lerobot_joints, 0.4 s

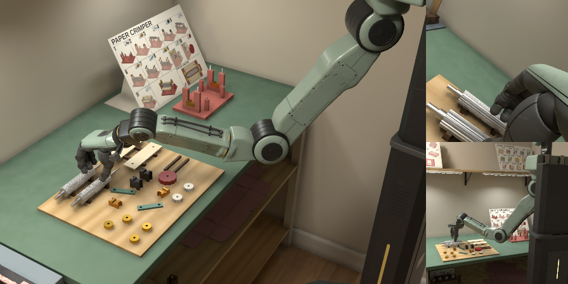R joints -44 30 79 -28 -69 36, 646 442 85, 19 2 -98, 97 16 19, 39, tips 19 27 149, 27 85 150, 5 85 150, -16 85 145. Torso joints 637. Base. Camera -440 1325 1099, 50 -67 -55, -79 -62 3
{"j1.pos": -44.4, "j2.pos": 29.6, "j3.pos": 78.8, "j4.pos": -27.5, "j5.pos": -69.0, "j6.pos": 35.9, "grip.pos": 34, "thumb_x.pos": 19.0, "thumb_y.pos": 27.5, "thumb_z.pos": 148.9, "index_x.pos": 27.2, "index_y.pos": 85.0, "index_z.pos": 150.2, "middle_x.pos": 4.7, "middle_y.pos": 85.4, "middle_z.pos": 150.1, "ring_x.pos": -15.8, "ring_y.pos": 85.3, "ring_z.pos": 145.3, "t1.pos": 636.7, "forward.pos": 0.0, "left.pos": 0.0, "turn_left.pos": 0.0}

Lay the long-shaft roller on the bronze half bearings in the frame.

{"j1.pos": -45.6, "j2.pos": 30.6, "j3.pos": 76.7, "j4.pos": -29.6, "j5.pos": -68.9, "j6.pos": 39.1, "grip.pos": 33, "thumb_x.pos": 19.0, "thumb_y.pos": 27.3, "thumb_z.pos": 149.0, "index_x.pos": 27.2, "index_y.pos": 84.6, "index_z.pos": 150.2, "middle_x.pos": 4.7, "middle_y.pos": 85.4, "middle_z.pos": 150.0, "ring_x.pos": -15.8, "ring_y.pos": 85.4, "ring_z.pos": 145.3, "t1.pos": 636.7, "forward.pos": 0.0, "left.pos": 0.0, "turn_left.pos": 0.0}
